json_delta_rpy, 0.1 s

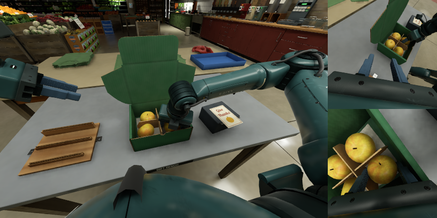R 380 -115 44, 26 0 -96, -42 -90 -12, 71. L 425 179 235, 32 -67 -67, -90 -43 0, 44. Base. Head -13 43. Camera 110 -18 415, 71 -16 -69, -22 -98 0

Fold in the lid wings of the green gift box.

{"right": {"grip": 0.74}}
